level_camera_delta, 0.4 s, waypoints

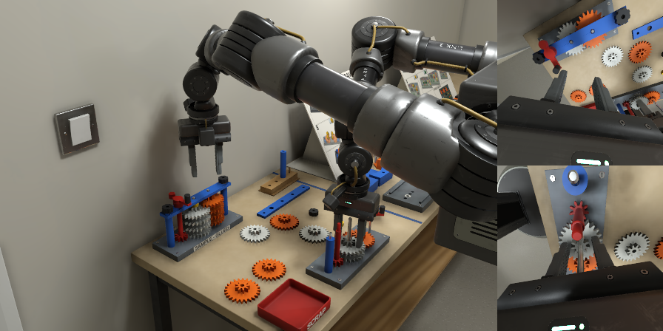R 218 629 941, 0 100 0, -87 0 50, 40. L -104 484 1014, 0 100 0, 97 0 22, 45. Base. Camera 1487, -1 42 91, 100 2 0

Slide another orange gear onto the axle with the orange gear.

R501493500500500500501 L500500500
